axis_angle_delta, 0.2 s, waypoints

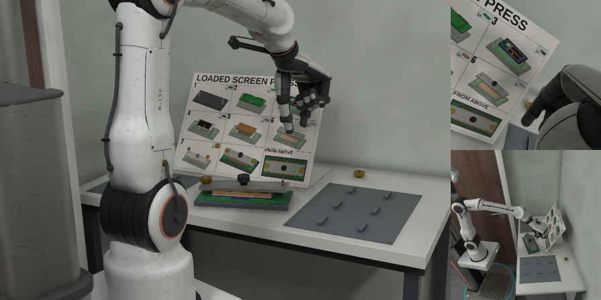R 636 115 186, 2 0 -100, 100 6 2, 24, tips 21 35 177, 22 98 178, 9 62 106, -14 57 94, -30 55 85. Base. Camera -498 -710 519, 70 66 -27, 68 -73 -3

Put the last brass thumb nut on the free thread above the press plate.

position: 5.3 -1.6 -0.1; rotation: 0.02 -0.08 1.00 7.5; gripper: 2.4; thumb: 0.0 0.0 0.0; index: 0.0 0.0 0.0; middle: 0.0 0.0 0.0; ring: 0.0 0.1 -0.1; little: 0.0 0.1 -0.1
base: 0.0 0.0 0.0
